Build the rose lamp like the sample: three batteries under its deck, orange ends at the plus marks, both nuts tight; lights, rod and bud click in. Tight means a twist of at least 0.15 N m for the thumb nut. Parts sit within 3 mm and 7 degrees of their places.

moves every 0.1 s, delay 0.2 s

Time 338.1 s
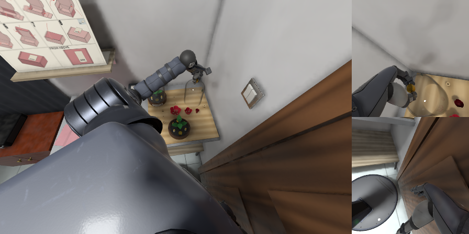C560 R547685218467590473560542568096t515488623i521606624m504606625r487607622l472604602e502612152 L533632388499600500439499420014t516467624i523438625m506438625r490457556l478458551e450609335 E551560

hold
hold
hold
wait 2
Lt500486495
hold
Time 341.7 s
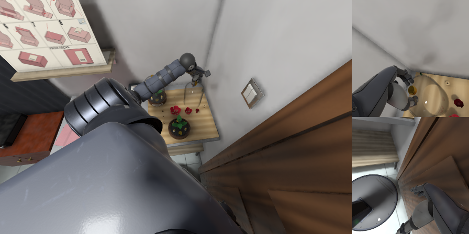C560 R547685218467590473560542568096t515488623i521606624m504606625r487607622l472604602e502612153 L533634388500600500439500420034t515478625i524429625m506429625r490459566l479461560e450610334 E551560

L500482500
L500494500500501500500
hold
hold
hold
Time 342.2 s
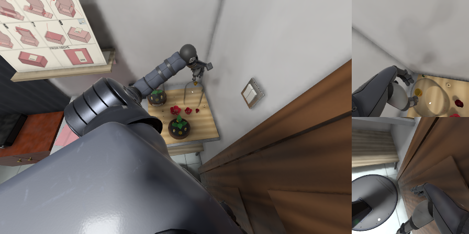C560 R547685218467590473560542568096t515488623i521606624m504606625r487607622l472604602e502612153 L533626388500600500439500421034t515478625i524429625m506429625r490460566l478461560e451608337 E551560

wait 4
L500505498500499499500
L500511497
L500515497
L500517498
L500515499
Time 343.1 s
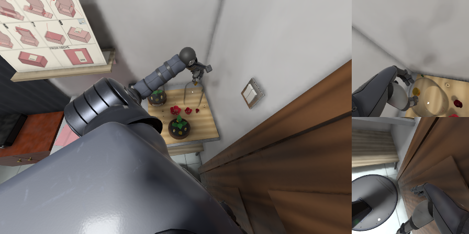C560 R547685218467590473560542568096t515488623i521606624m504606625r487607622l472604602e502612153 L533629387501600500439500420034t515478625i524429625m506429625r490460566l478461560e450609336 E551560

L500512500
L500508500
L500504500
L500502500
hold
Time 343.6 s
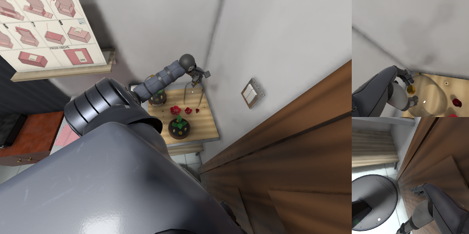C560 R547685218467590473560542568096t515488623i521606624m504606625r487607622l472604602e502612153 L533635387500600500439500420034t515478625i524429625m506429625r490460566l478461560e449611333 E551560

hold
Lt500495500i500503501m500503501
Lm500504501
Lt500494500i500505500m500505500
Lt500495500i500507500m500506500
Lt500495500i500507500m500506500
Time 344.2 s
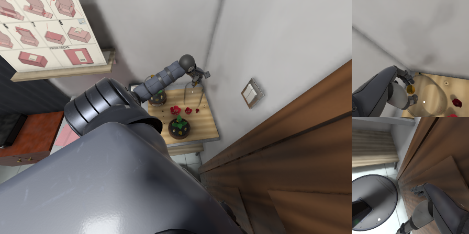C560 R547685218467590473560542568096t515488623i521606624m504606625r487607622l472604602e502612153 L533636387500600500439500420027t515474625i524432626m506431626r490460566l478461560e449611333 E551560

Lt500495500i500506500m500505500
Lt500501500i500507500m500506500
Lt500498499i500503499m500502499
L500500500t500492497i499504498m500504498r500500499l501500499
Lt501484495i499504497m500504497r500500497l501500497
